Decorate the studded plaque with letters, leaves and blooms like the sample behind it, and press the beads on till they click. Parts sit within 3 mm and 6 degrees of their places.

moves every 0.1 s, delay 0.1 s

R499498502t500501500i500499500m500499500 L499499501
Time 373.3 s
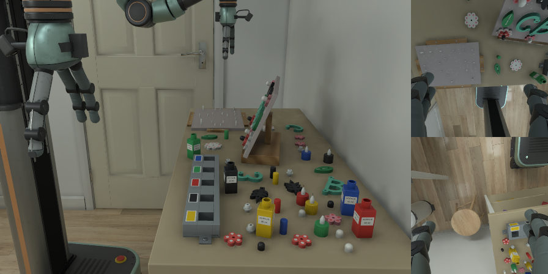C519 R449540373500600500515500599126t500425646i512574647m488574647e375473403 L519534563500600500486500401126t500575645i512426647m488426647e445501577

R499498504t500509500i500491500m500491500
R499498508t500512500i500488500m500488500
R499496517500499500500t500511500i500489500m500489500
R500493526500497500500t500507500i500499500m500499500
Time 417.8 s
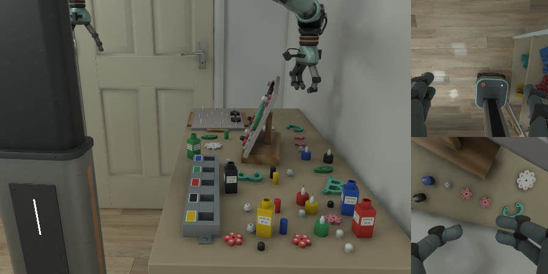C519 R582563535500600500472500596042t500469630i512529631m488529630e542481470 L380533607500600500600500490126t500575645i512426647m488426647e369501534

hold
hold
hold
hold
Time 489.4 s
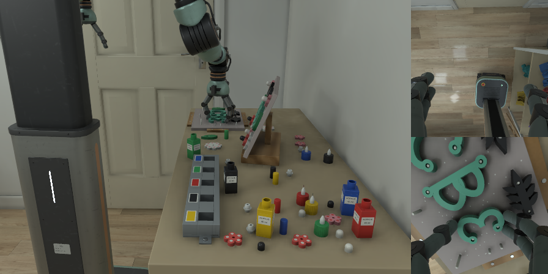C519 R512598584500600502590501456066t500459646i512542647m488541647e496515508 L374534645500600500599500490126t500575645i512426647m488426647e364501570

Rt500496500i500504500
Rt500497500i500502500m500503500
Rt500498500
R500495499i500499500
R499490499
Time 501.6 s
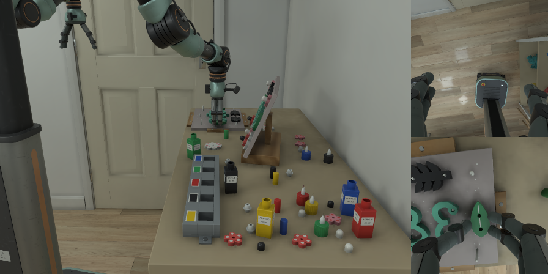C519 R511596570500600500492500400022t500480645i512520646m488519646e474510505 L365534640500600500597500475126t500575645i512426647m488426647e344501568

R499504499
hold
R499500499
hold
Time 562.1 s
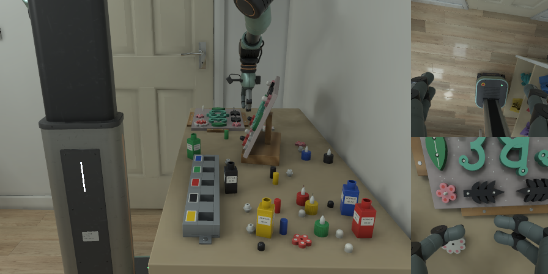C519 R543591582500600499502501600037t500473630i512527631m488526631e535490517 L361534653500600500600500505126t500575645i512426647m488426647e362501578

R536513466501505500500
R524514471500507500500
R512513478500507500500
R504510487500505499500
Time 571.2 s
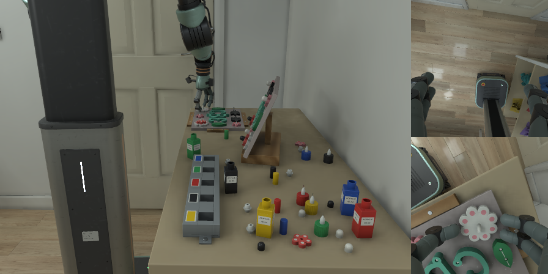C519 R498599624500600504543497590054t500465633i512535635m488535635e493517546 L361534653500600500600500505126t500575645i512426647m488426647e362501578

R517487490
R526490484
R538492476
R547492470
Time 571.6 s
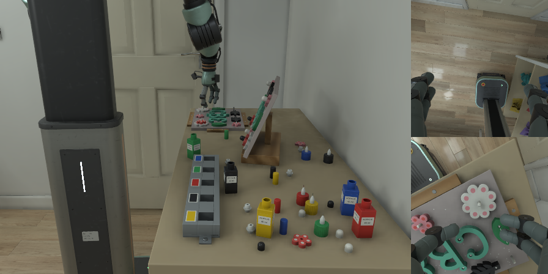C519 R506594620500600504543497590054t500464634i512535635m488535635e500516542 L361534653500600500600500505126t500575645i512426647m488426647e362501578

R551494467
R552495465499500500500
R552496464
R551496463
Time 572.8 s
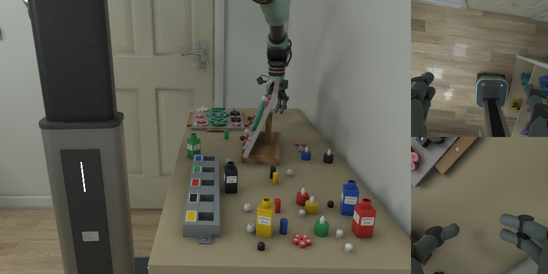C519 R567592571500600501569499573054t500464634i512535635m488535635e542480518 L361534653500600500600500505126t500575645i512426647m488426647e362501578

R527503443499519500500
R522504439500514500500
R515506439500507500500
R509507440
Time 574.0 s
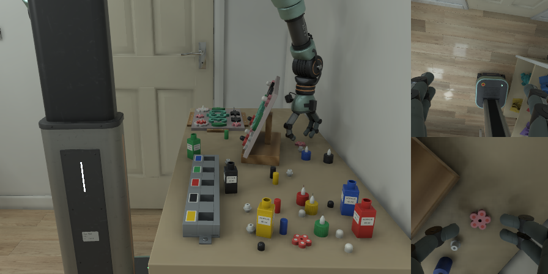C519 R579598525500600500585500553054t500464634i512535635m488535635e542473503 L361534653500600500600500505126t500575645i512426647m488426647e362501578

Rt500502497i500496495m500496495
Rt500508497i500494498m500494498
Rt500503499i500499500m500499500
Rt500500499i500498499m500498499
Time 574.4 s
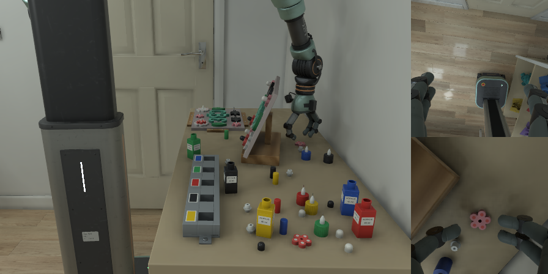C519 R578599525500600500585500553046t500468632i512531632m488531632e541473503 L361534653500600500600500505126t500575645i512426647m488426647e362501578

Rt500505498i500498498m500498498
Rt500504498
Rt500502499i500497499m500498499
Rt500501499m500498499
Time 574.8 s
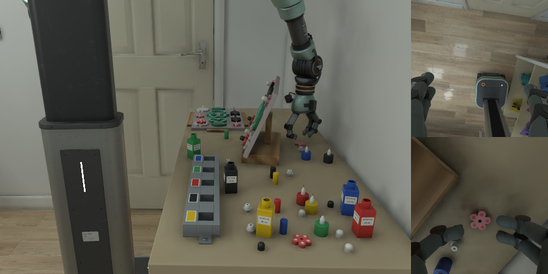C519 R578599525500600500585500553041t500471630i512529631m488529631e541473504 L361534653500600500600500505126t500575645i512426647m488426647e362501578

Rt500503499i500498499m500498499
Rt500503500i500497500m500496500
Rt500501500i500499500m500499500
Rt500502499i500497499m500497499
Rt500499500i500499500m500499500
Rt500501499i500498499m500498499
Rt500499500i500500501m500500501
R500503499t500502500i500498500m500498500
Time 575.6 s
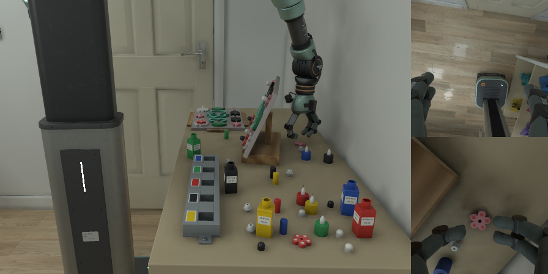C519 R578599525500600500585500553034t500474629i512525630m488525630e542473504 L361534653500600500600500505126t500575645i512426647m488426647e362501578

R500507498t500500501i500499500m500499500
R500510498500499499500
R499510499
R499508500500500500500
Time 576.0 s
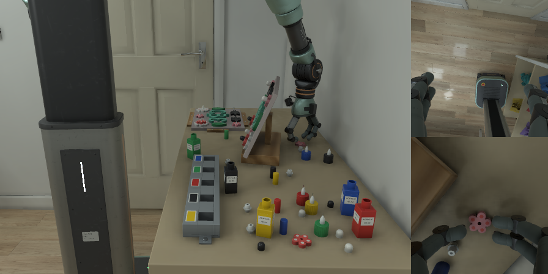C519 R579602525500600500584500554033t500475629i512524630m488524630e540477504 L361534653500600500600500505126t500575645i512426647m488426647e362501578

R498505499
R499502498
hold
R499499499
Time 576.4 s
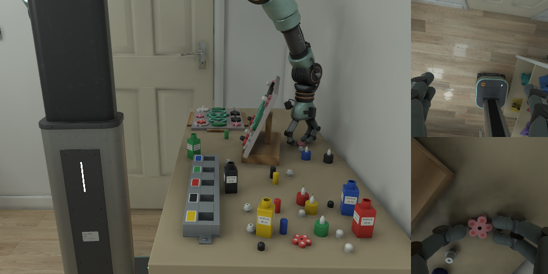C519 R579604525500600500584500554033t500475629i512524630m488524630e538480504 L361534653500600500600500505126t500575645i512426647m488426647e362501578

hold
Rt500504500i500496500m500496500
Rt500505500
Ri500496501m500496501
Rt500503500i500496501m500496501
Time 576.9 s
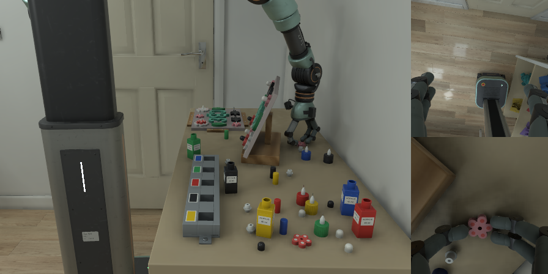C519 R579604525500600500584500554026t500478630i512521630m488521630e538481504 L361534653500600500600500505126t500575645i512426647m488426647e362501578

Rt500502500i500495500m500495500
Rt500502500i500495500m500495500
Rt500503500i500495500m500495500
Rt500499500i500499500m500498500
Rt500501498i500499499m500499499
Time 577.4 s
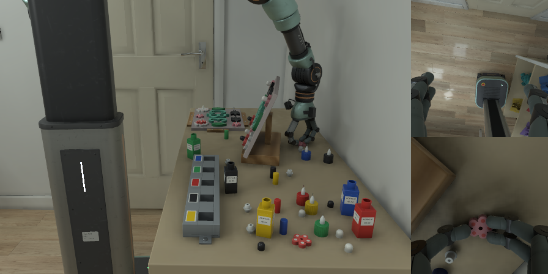C519 R579604525500600500584500554019t500480630i512516631m488516631e538480504 L361534653500600500600500505126t500575645i512426647m488426647e362501578

Rt500503497i500497498m500498498
Rt500505497i500497498m500497498
R500495499
R500491500t500506497i500495498m500495498
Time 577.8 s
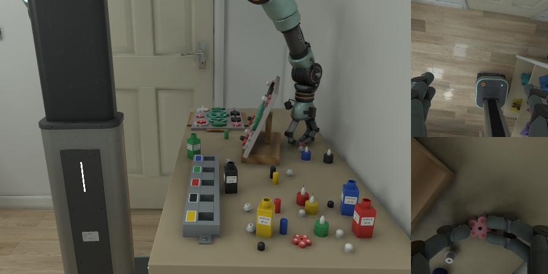C519 R579604525500600500584500553019t500480629i512516631m488516631e538480504 L361534653500600500600500505126t500575645i512426647m488426647e362501578

R500488504
R499487510
R499487524500498500500
R499487538500496500500
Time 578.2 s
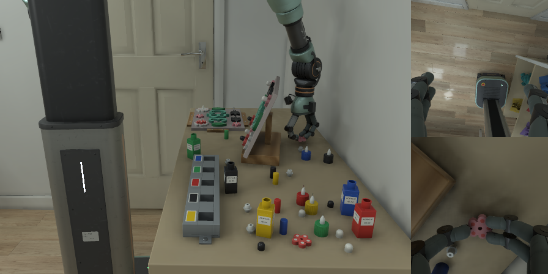C519 R579600528500600500584500554019t500480629i512516631m488516631e540476504 L361534653500600500600500505126t500575645i512426647m488426647e362501578

R496488551500494500500
R492488560500494500500
R486489565500494500500
R481491564500494500500
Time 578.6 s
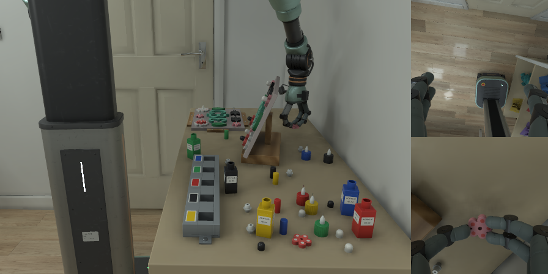C519 R576595554500600499579500561019t500480629i512516631m488516631e543476513 L361534653500600500600500505126t500575645i512426647m488426647e362501578

R477493561501494500500
R473494559501494500500
R468495558500494500500
R465496557500495499500
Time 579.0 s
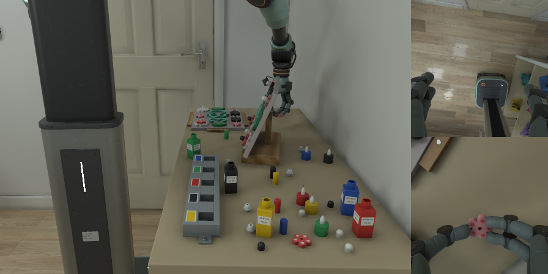C519 R568593576500600500574500567019t500480629i512516631m488516631e541483519 L361534653500600500600500505126t500575645i512426647m488426647e362501578

R462497556500495499500
R461498555501495500500
R459499554501495500500
R458500552500495500500
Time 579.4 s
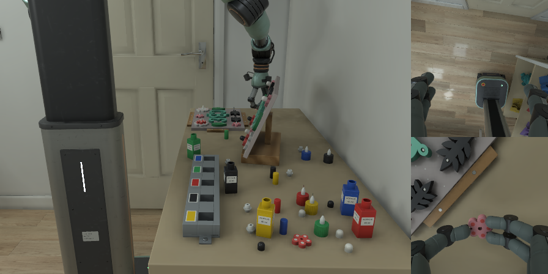C519 R552592599500600500569500572019t500480629i512516631m488516631e532496530 L361534653500600500600500505126t500575645i512426647m488426647e362501578

R458500550500495500500
R461501544500495500500
R467502535500496500500
R474503526500496500500
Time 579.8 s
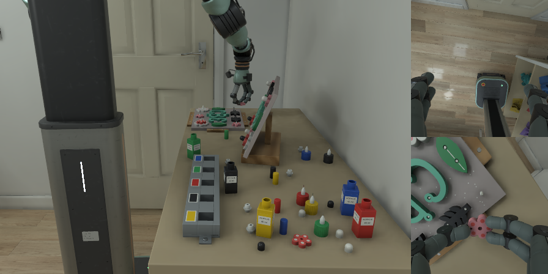C519 R536593620500600500564500577019t500480629i512516631m488516631e518506546 L361534653500600500600500505126t500575645i512426647m488426647e362501578

R485504515
R494505505500498499500
R498504500
hold
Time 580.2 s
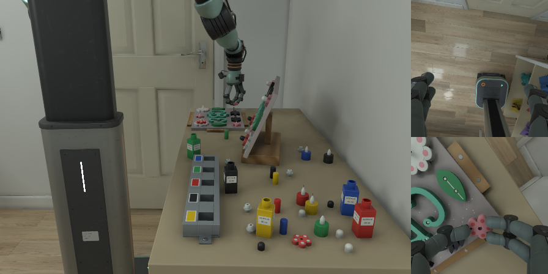C519 R531596626501600499561500579019t500480629i512516631m488516631e511508554 L361534653500600500600500505126t500575645i512426647m488426647e362501578

hold
hold
R499499499501500501500
R500500498502500501500
R500502498
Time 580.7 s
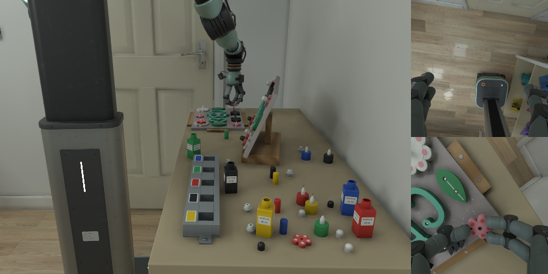C519 R531596626500600500561500579019t500480629i512516631m488516631e510508554 L361534653500600500600500505126t500575645i512426647m488426647e362501578

R500502498
R499502499
R499502499
hold
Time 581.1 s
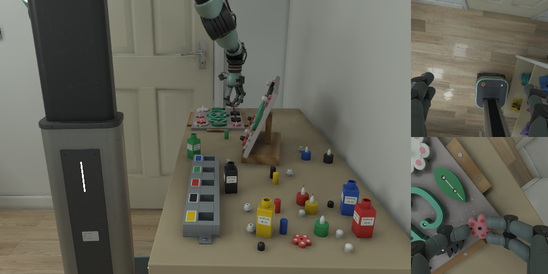C519 R531597625500600501561499579019t500480629i512516631m488516631e511508554 L361534653500600500600500505126t500575645i512426647m488426647e362501578

hold
hold
R499504499
R499509499
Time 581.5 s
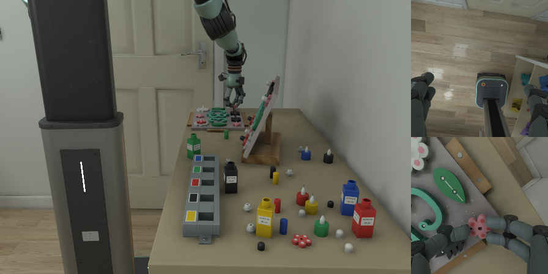C519 R531598625500600501561499579019t500480629i512516631m488516631e510508554 L361534653500600500600500505126t500575645i512426647m488426647e362501578

R499508499
R499503499i500496499
R499500499
hold
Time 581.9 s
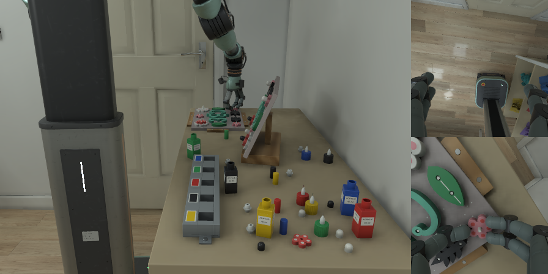C519 R531601625500600501561499579019t500480629i512516631m488516631e509508556 L361534653500600500600500505126t500575645i512426647m488426647e362501578

hold
Rt500503499i500498499m500497499
R499498499t500499500i500499500m500499500
Rt500498500i500502500m500502500
Rt500497500i500503500m500503500
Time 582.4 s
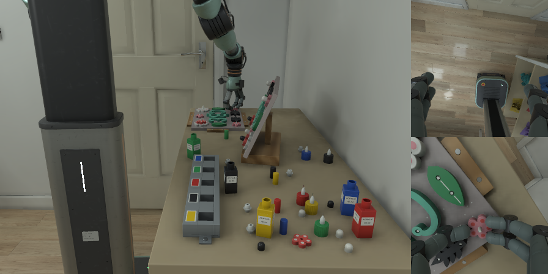C519 R531601625500600501561499579019t500479630i512516631m488516631e509508556 L361534653500600500600500505126t500575645i512426647m488426647e362501578

R500498499t500496500i500507500m500506500
Rt500498500i500505500m500505500
hold
R499498499t500501500
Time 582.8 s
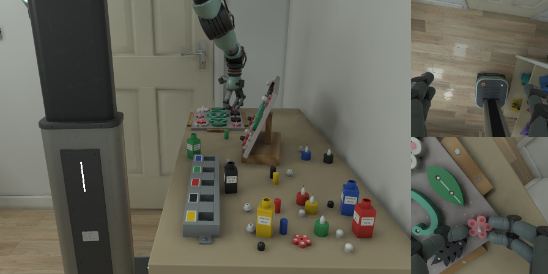C519 R531601625500600501561499579028t500476630i512521631m488520631e509508556 L361534653500600500600500505126t500575645i512426647m488426647e362501578

R499496499
R500493499500499500500
R502487499500494500500
R505480498500488500500
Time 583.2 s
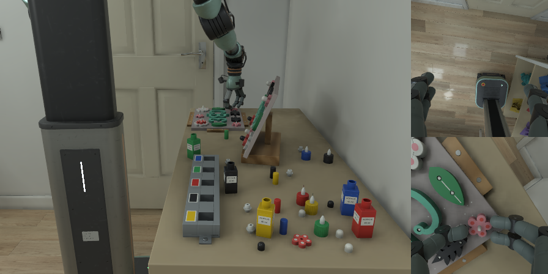C519 R531600626500600501560499580028t500477629i512522631m488522631e509508555 L361534653500600500600500505126t500575645i512426647m488426647e362501578

R514470498500479500500
R523463498500473500500
R532456497500469499500
R534454495500470500500
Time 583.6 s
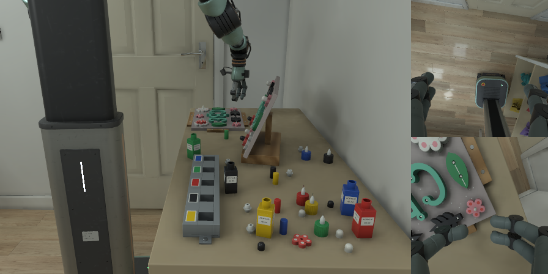C519 R538587625500600501532499595028t500477630i512522631m488522631e519503550 L361534653500600500600500505126t500575645i512426647m488426647e362501578

R534454493499472500500
R532456493499475500500
R527462493500478500500
R521469494500481500500
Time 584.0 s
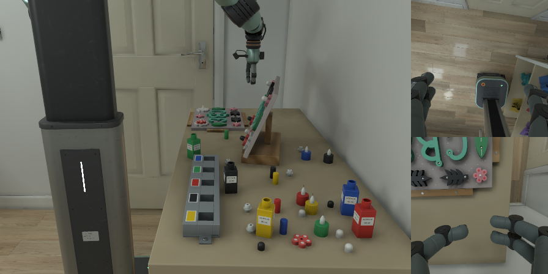C519 R551571623500600500497500600028t500477630i512522631m488522631e529496548 L361534653500600500600500505126t500575645i512426647m488426647e362501578

R513480496500486500500
R507489498500491500500
R502495498
R500497499500499499500
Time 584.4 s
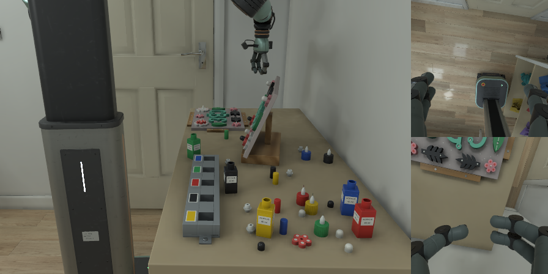C519 R557562622499600500476499597028t500477630i512522631m488522631e535489546 L361534653500600500600500505126t500575645i512426647m488426647e362501578

hold
hold
R499499498500500500500 B500500499
B495501492
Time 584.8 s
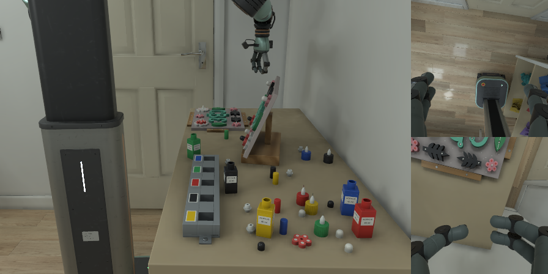C519 R558562622500600500475500597028t500477630i512522631m488522631e535489546 L361534653500600500600500505126t500575645i512426647m488426647e362501578

B485502478
B473504461
B464505447
B457507436
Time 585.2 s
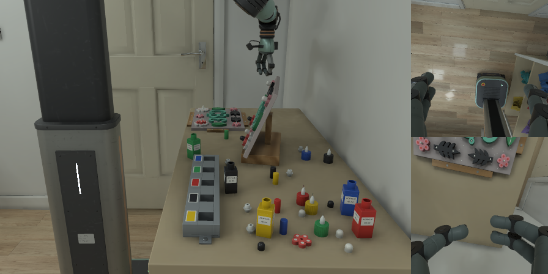C519 R563562610500600499480501598028t500477630i512522631m488522631e537489534 L368535652500600499600500499126t500575645i512426647m488426647e365501575

B452508429
B449509425
B452508428
B455508432
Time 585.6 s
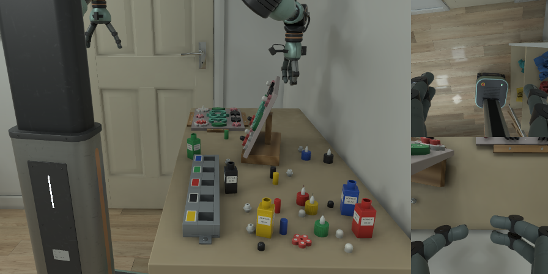C519 R577562557500600500500500600028t500477630i512522631m488522631e536489490 L395533637500600500598500479126t500575645i512426647m488426647e376501564

B461507440
B470505454
B479503467
B489501483
